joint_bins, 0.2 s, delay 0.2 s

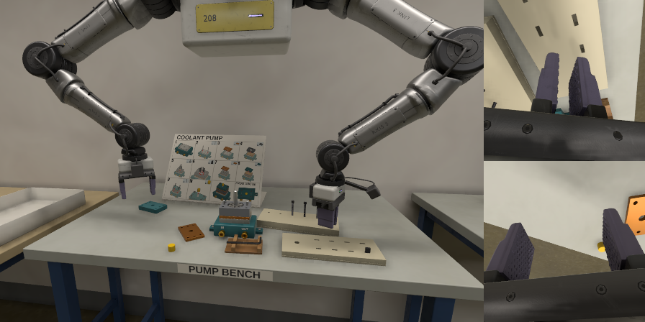R joints 18 62 -98 118 12 -56 52, 119 -301 990, 0 0 -100, -57 82 0, 72. L joints 35 49 -114 108 19 -54 -26, 175 254 949, 0 0 -100, 86 -51 0, 15. Torso joints 708. Base. Camera 817 111 1240, -97 -13 -21, -13 99 -1

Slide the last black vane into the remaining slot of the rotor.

128 128 128 128 128 128 128 195 123 135 136 115 135 144 140 40 128 128 128 128
